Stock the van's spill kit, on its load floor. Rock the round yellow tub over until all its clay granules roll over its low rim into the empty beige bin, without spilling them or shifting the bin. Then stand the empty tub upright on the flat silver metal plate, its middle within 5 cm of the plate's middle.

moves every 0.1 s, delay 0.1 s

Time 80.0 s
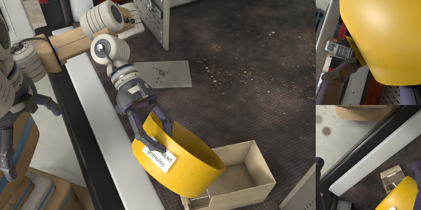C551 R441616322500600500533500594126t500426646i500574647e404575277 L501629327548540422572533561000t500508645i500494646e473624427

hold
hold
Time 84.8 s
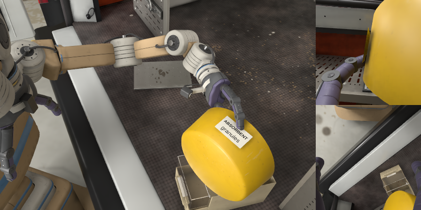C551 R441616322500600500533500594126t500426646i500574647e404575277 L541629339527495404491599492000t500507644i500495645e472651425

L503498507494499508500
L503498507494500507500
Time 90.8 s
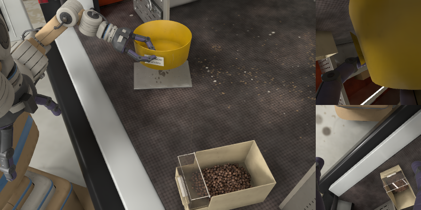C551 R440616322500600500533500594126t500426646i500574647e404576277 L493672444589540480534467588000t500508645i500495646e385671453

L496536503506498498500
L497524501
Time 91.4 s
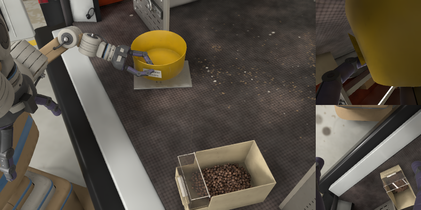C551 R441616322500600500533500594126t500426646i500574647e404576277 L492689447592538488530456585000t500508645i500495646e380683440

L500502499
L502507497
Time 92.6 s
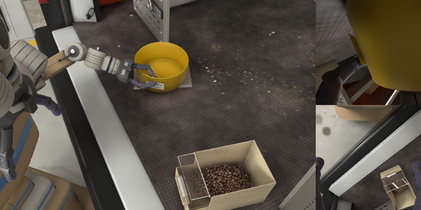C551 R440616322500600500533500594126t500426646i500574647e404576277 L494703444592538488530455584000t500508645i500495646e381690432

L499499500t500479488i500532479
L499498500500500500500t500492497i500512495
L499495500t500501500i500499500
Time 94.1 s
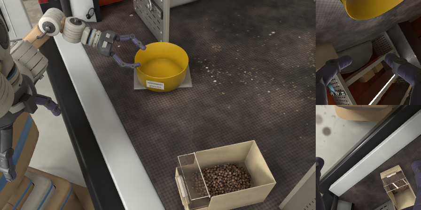C551 R440616322500600500533500594126t500426646i500574647e404576277 L480672446592538488530455584049t500533646i500468646e372673445

L497498500
hold
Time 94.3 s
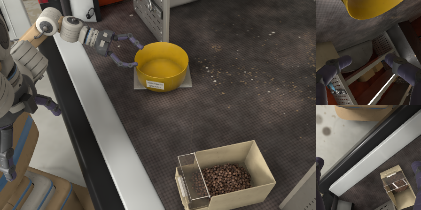C551 R440616322500600500533500594126t500426646i500574647e404576277 L479672446592538488530455584049t500533646i500468646e370672444

hold
hold
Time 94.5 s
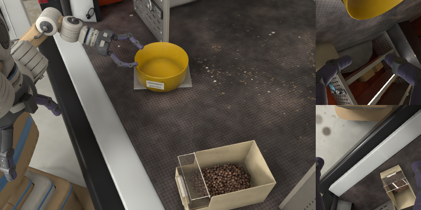C551 R441616322500600500533500594126t500426646i500574647e404576277 L479672446592538488530455584049t500533646i500468646e370672444

hold
hold
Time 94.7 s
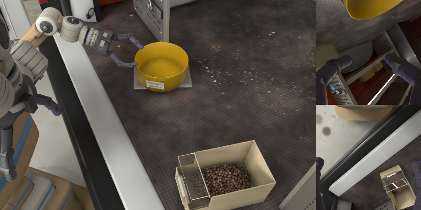C551 R440616322500600500533500594126t500426646i500574647e404576277 L479672446592538488530455584049t500533646i500468646e370672444

hold
hold
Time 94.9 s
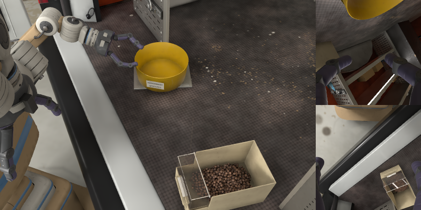C551 R440616322500600500533500594126t500426646i500574647e404576277 L479672446592538488530455584049t500533646i500468646e370672444

hold
hold
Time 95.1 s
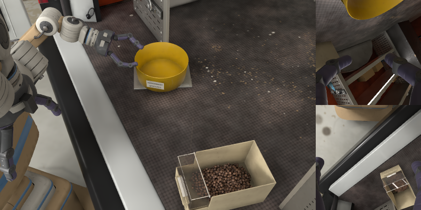C551 R440616322500600500533500594126t500426646i500574647e404576277 L479672446592538488530455584049t500533646i500468646e370672444

done
